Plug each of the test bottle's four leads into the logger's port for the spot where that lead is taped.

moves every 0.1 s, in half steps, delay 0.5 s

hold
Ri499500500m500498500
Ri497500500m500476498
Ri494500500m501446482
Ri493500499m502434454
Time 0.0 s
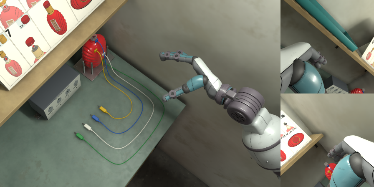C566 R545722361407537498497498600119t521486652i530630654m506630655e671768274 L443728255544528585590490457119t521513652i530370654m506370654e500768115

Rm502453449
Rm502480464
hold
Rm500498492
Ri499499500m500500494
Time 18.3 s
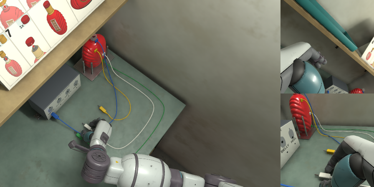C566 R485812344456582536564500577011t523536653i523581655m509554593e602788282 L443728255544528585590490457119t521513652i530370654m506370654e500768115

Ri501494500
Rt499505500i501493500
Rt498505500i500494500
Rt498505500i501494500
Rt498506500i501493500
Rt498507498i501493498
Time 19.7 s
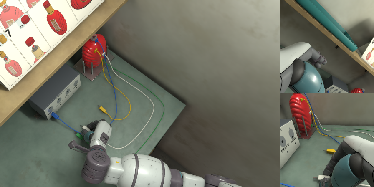C566 R484812344456582536564501577001t523540654i524568656m509554589e602788282 L443728255544528585590490457119t521513652i530370654m506370654e500768114

hold
R500504504m500500496
R500490504
R499474506m500501498
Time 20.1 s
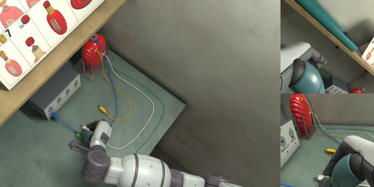C566 R484812344456582536564501577001t524540654i524568656m509554584e602788282 L443728255544528585590490457119t521513652i530370654m506370654e500768115

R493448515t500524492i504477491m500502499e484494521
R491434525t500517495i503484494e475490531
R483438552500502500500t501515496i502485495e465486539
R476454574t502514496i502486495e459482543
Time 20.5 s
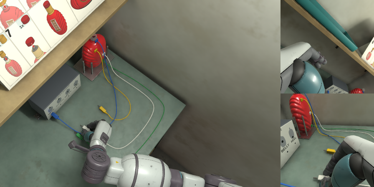C566 R484812344456582536564501577001t523540654i524568656m509554580e602788283 L443728255544528585590490457119t521513652i530370654m506370654e500768115

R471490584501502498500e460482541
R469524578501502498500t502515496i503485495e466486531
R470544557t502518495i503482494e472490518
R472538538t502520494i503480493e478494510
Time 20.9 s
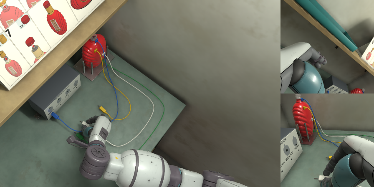C566 R483801348456582536564500577002t521541654i524569656m509556579e597786288 L443728255544528585590490457119t521513652i530370654m506370654e500768115

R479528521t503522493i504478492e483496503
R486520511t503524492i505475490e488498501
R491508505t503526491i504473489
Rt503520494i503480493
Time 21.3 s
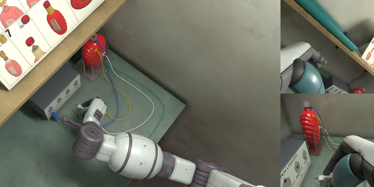C566 R477801364458583537565499576002t521541654i525570656m509556579e590783295 L443728256544528585590490457119t521513652i530370654m506370654e500768115

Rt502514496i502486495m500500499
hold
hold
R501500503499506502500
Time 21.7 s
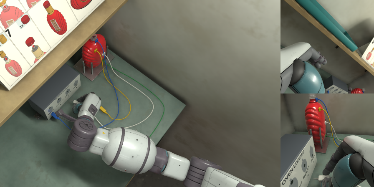C566 R473805369457583537565499576001t520541654i524569656m509556579e586782296 L443728255544528585590490457119t521513652i530370654m506370654e500768115

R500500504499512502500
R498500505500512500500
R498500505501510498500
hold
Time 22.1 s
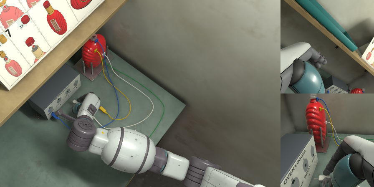C566 R473806369457582537565499576002t520541654i524570656m509556578e587782295 L443728255544528585590490457119t521513652i530370654m506370654e500768115

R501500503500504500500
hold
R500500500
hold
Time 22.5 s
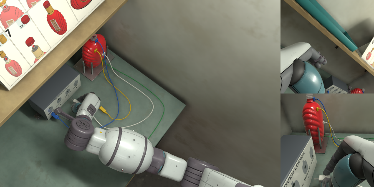C566 R473806370459582540570500571002t520541654i524570656m509556578e583782294 L443728255544528585590490457119t521513652i530370654m506370654e500768115

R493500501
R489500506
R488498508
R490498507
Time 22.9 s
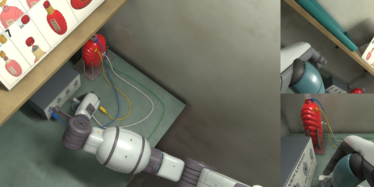C566 R473806370460582541572500570002t520541654i524570656m509556578e582782294 L443728255544528585590490457119t521513652i530370654m506370654e500768115

R491500505
R491500505
R491502505
R491502505
R490502502
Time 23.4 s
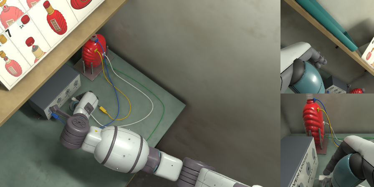C566 R471805371461582541572500570002t520541654i524570656m509556578e580782294 L443728255544528585590490457119t521513652i530370654m506370654e500768115

R489500504t503516496i503483495m500500501
Rt503518495i503481494
Rt504520494i504478492
Rt504521493i504475491
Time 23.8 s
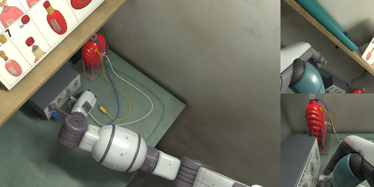C566 R469806372461582541572500570002t520541654i524570656m509556578e578781295 L443728255544528585590490457119t521513652i530370654m506370654e500768115

Rt504524492i505473490
Rt503519494i504479492
R498502499t501506498i501493498
R501502498t500499500i500501500
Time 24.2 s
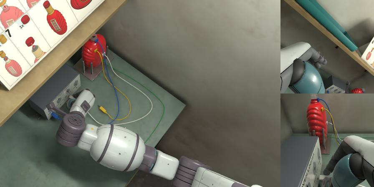C566 R468805373461582541572500569001t520542654i524570656m509556579e577781295 L443728255544528585590490457119t521513652i530370654m506370654e500768115

R503502497500498500500
R507502494500496500500i500501500
R514504489500492500500t500499500e532504506
R521504483500488500500t500497499i500502499
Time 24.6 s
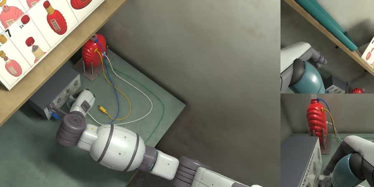C566 R468805373461582541572500569001t520542654i524570656m509556579e577781295 L443728255544528585590490457119t521513652i530370654m506370654e500768115

R523504484500488500500t500494499i499507498m500499504
R516502488500492500500t501496500i499508498m500497505
R508502492t501499500i499504499m500499509
R501500498t501502500m500501506
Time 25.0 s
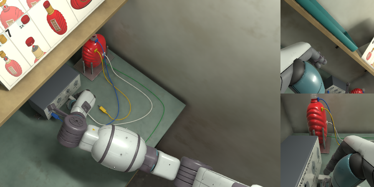C566 R469806371460582540570500572004t520540654i524573657m509556579e580781295 L442728255544528585590490457119t521513652i530370654m506370654e500768114

Rt500504500i500498501m500500504
Rt500503500i500498500m500500503
Ri500499500m500499505
Rt500504500i500497500
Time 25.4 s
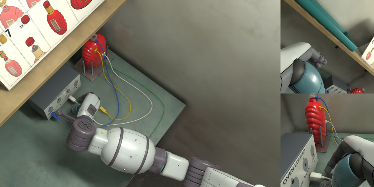C566 R473806369457582537565500576011t521535653i523579654m509554585e586783295 L443728255544528585590490457119t521513652i530370654m506370654e500768115

Rt500505500i500495500
Rt500505500i501495500
Rt500505500i501494500
Rt500505500i501495500
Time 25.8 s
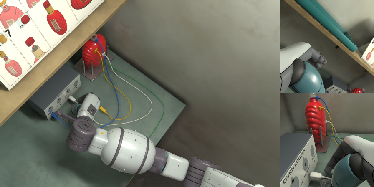C566 R473807369457582537566500576007t521539653i523577655m509554590e586783295 L443728255544528585590490457119t521513652i530370654m506370654e500768115

Rt500505500i500494500
Rt500505500i500495500
R499500502t500502499i500497499
Rt500507498i501492498m500500498
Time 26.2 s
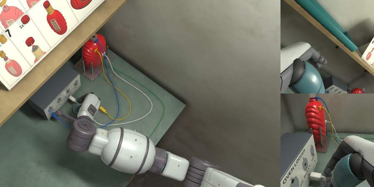C566 R473807369457582537566500576000t521544653i524572655m509554593e586783295 L443728255544528585590490457119t521513652i530370654m506370654e500768115

R497500503t501508498i502492498m500500496
R494500504i501492498
R489500506m500500496
R485500509t502508498i501492498m500500496
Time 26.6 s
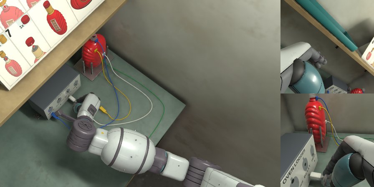C566 R473807369457582537566500576000t521549654i525567656m509554593e586783295 L443728255544528585590490457119t521513652i530370654m506370654e500768115

R483498508m500500496
R483498510
R483500510
R486502507
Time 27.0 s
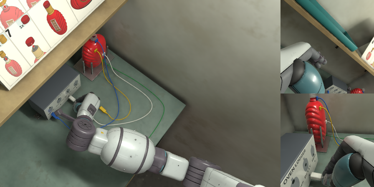C566 R472806369458583537566499575000t519550653i525565655m509554588e585782295 L443728255544528585590490457119t521513652i530370654m506370654e500768115

R487502505499498502500m500500501
R489502506
hold
hold
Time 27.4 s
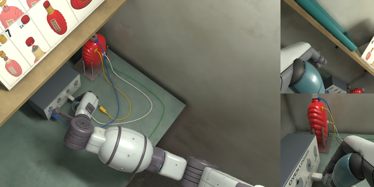C566 R471806370458583537566499575000t518551653i525566655m509554585e584782296 L443728255544528585590490457119t521513652i530370654m506370654e500768115

R495502502t503500500i500497499m500500502
R501500498t503490500i499508500m500500505
R507490494t502484500i498515500m500500507
R516476489t501484500i498517500e517500506
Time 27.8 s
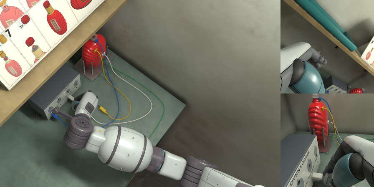C566 R471806370458583537566500575000t518552653i525566655m509554585e583782296 L443727255544528585590490457119t521513652i530370654m506370654e500768115

R531458485t500491500i499509499e527502508
R548450480i500502499e540504505
R570460476e560508498
R580470477e578508493
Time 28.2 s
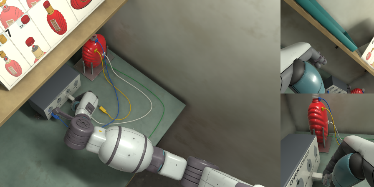C566 R471805369457583537565500576000t521544653i524573655m509554590e584782295 L442728255544528585590490457119t521513652i530370654m506370654e500768114

R589494476500498500500e591508488
R591512477e595506483
R583532480e590504479
R566538484e575500479
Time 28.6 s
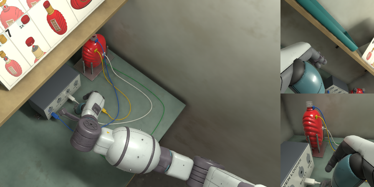C566 R481796365457582537565500576012t521535653i523581655m509554593e593783296 L443728255544527585590490457119t521513652i530370654m506370654e500768114

R544540489
R526536492501500498500
R511524496
hold
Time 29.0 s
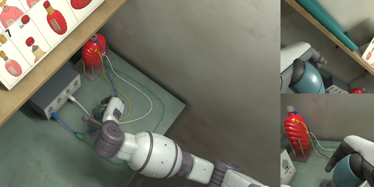C566 R499798361456582536564500577012t521535653i523581655m509554593e612784293 L443728255544528585590490457119t521513652i530370654m506370654e500768114

hold
hold
R484506506500506500500
R469514515500512500500
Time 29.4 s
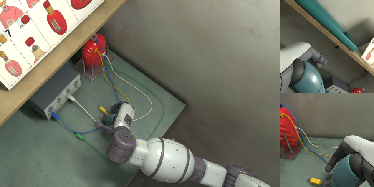C566 R505805359457582537564500577012t521535653i523581655m509554593e620784289 L443728255544528585590490457119t521513652i530370654m506370654e500768114

R463524519500514500500
R470530517500510500500
R483530510500506500500e476502500
R495522506
R501512503
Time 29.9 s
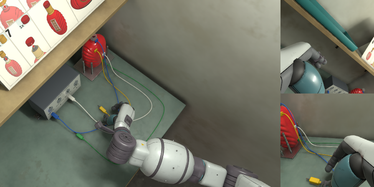C566 R504806360457582538566500575012t521535653i523581655m509554593e615785289 L443728255544528585590490457119t521513652i530370654m506370654e500768115

hold
hold
hold
Rt498501500
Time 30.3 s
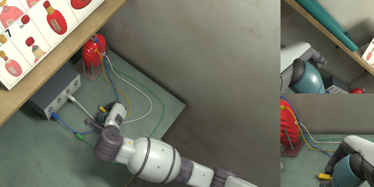C566 R498811363460582540571500570012t521535653i523581655m509554593e609786288 L442728255544528585590490457119t521513652i530370654m506370654e500768115

Rt498504500i500496500
R499506502
Ri500496500
Rt499505500i501496500
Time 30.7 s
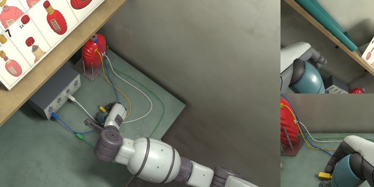C566 R498812363460582540571500570012t523535653i523581655m509554593e609786288 L443728255544528585590490457119t521513652i530370654m506370654e500768114

Ri500496500
Rt498505500i500496500
Rt498506499i500496500
Rt498507499i501496500
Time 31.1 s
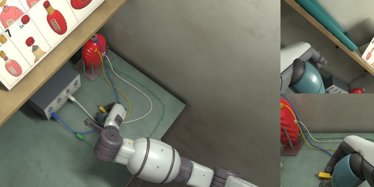C566 R498812363460582540571500571008t523537653i523578655m509554593e609786288 L443728255544527585590490457119t521513652i530370654m506370654e500768114

Ri501495500
Rt498509498i501493498m500500499
Rt499517494i502486494m500500496
Rt500524491i503480491
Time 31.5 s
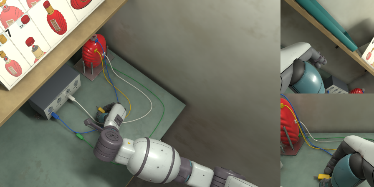C566 R498812363459582540571500571004t524540654i524573655m509554593e609786288 L443728255544527585590490457119t521513652i530370654m506370654e500768114

Rm500500496
Ri504480492m500500496
Rm500500496
Rm500500496
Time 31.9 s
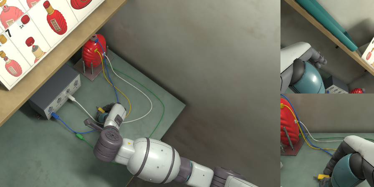C566 R498812363460582540571500570001t524541654i524571655m509554591e609786288 L443728255544527585590490457119t521513652i530370654m506370654e500768114

hold
Ri502479492m500500496
R501502503
R501492503m500500497
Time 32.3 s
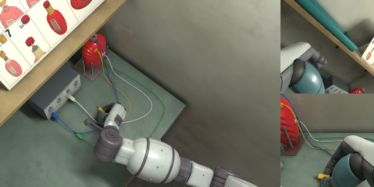C566 R498812363460582540571500570000t524543653i526571654m509554586e609786288 L443728255544528585590490457119t521513652i530370654m506370654e500768115

R499476502m500501497
R489454500t501519494i503482493
R476440494500498500500t501512497i502488496m500501498e475494517
R454438486500496500500t501509498i502491497m500501499e456494520
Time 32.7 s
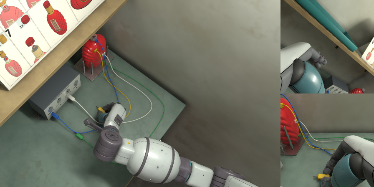C566 R498812363460582540571500570000t524543653i525571655m509554581e609786288 L443728255544528585590490457119t521513652i530370654m506370654e500768115

R432448481498494499500
R415472475498492499500t501510497
R408496474500492500500
R415522480500494500500e436496496
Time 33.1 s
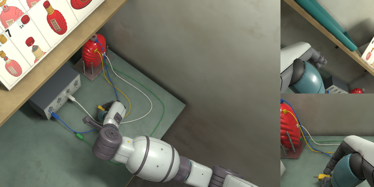C566 R496804362460582540571500571000t523543653i524571655m509555579e606786290 L443728256544528585590490457119t521513652i530370654m506370654e500768115

R428532490500494500500
R445536502t501512496i501488496
R460534506t502514496i502486495
R476526509t502517495i502484494
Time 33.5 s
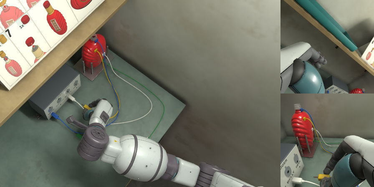C566 R480797358458583538567500574001t523543653i525572655m509556578e591785291 L443728256544528585590490457119t521513652i530370654m506370654e500768115

R485516509t502519494i503482493
Rt501512496i502488496
Rt501509497i501491497
hold
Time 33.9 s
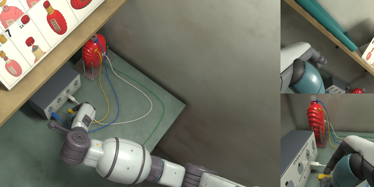C566 R467804357458583537565500576001t523543653i524572655m509556578e582784290 L443728256544528585590490457119t521513652i530370654m506370654e500768115

hold
R501502507
R501502513
R496500514
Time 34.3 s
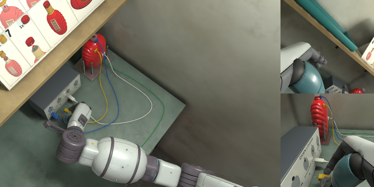C566 R465806358457583537565500576001t523542653i524572655m509556578e580784290 L443728255544528585590490457119t521513652i530370654m506370654e500768115

R491500511
R490500509
R490500507
R491500505
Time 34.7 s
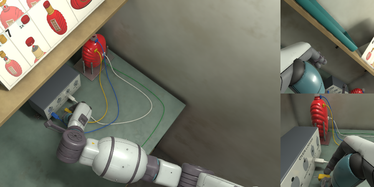C566 R465806360457583537565500576001t523542653i524572655m509556578e580783290 L443728255544528585590490457119t521513652i530370654m506370654e500768115

R491500505
R491500505e494496508
R491500505e494494508
R491502505t502512497i502488496
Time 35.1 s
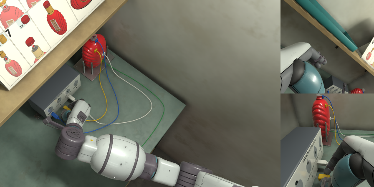C566 R464806362457583537565500576001t523542653i524572655m509556578e578783291 L443728255544528585590490457119t521513652i530370654m506370654e500768115

R489502504t503514496i503485495m500500501
R492504503t504516495i503483494
Rt504518494i503481493
Rt504520493i503479492
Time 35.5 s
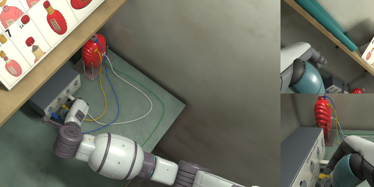C566 R462806362457583537565500576001t523543653i524572655m509556578e577782292 L443728255544528585590490457119t521513652i530370654m506370654e500768115

Rt504521493i504478492
hold
hold
hold
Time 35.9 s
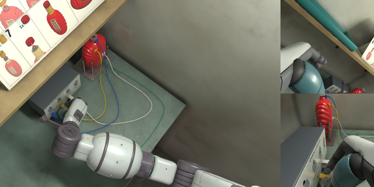C566 R461806363457583537565500576000t523543653i524572655m509556579e575781292 L443728255544528585590490457119t521513652i530370654m506370654e500768115

hold
R500500500t503515495i502483493
Rt501505499i500494498
R503502497t499500500i500501500
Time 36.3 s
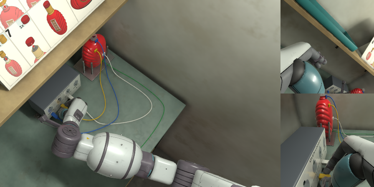C566 R461806363457583537565500576000t523544653i526572655m509556579e575781292 L443728255544528585590490457119t521513652i530370654m506370654e500768115

R507502494t500499500
R514504489i500501500
R521502483t500500499
R521502483t500498500i500502500
R515502487t500497500
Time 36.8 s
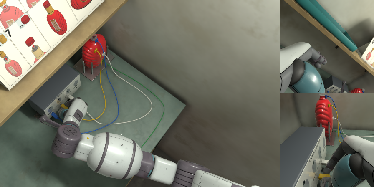C566 R461806363457583537565500576002t523542653i525573655m509556579e576782292 L443728255544528585590490457119t521513652i530370654m506370654e500768114

R507502494t499498500i499503500m500499505
Rm500498509
Rt499500500m500498509
Rm499500507
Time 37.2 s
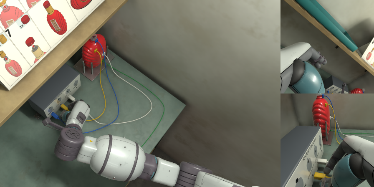C566 R465807360457583537565500576004t523541653i525574655m509556579e579783290 L443728255544528585590490457119t521513652i530370654m506370654e500768115

Rt499501501i499497500m499500506
Rt500504500i500494500
Rt499505500i500494500m500500502
Rt500506500i501493500
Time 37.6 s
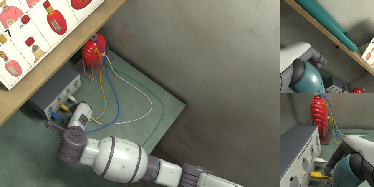C566 R466807359457583537565500576006t522539653i524577655m509554587e580783290 L443728255544528585590490457119t521513652i530370654m506370654e500768114

Ri501494500
Rt500505500i501494500
Rt500505500i501493499
R497500501t500505500i501493498
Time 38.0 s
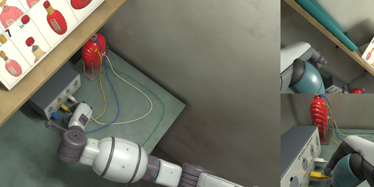C566 R466807359457583537565500576000t522542653i524572655m508554593e580783290 L443728255544528585590490457119t521513652i530370654m506370654e500768115

R497500503t500502499i500496499
R492500503t500507497i501491497m500500499
R489500506m500500497
R486500507m500500496
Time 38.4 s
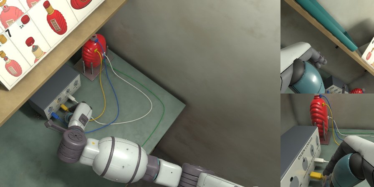C566 R466807359457583537565500576000t522547654i525567656m508554593e580783290 L443728255544528585590490457119t521513652i530370654m506370654e500768115

R483500508m500500496
R483498510m500500497
R480498511
Rm500500499
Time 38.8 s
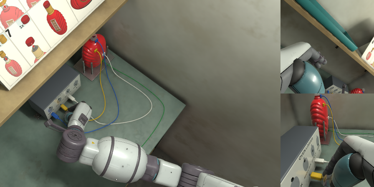C566 R465807359457583537565500576000t519548653i525565655m508554592e579783290 L443728255544528585590490457119t521513652i530370654m506370654e500768115

hold
hold
hold
R495502502t503504499i501493498e503498508
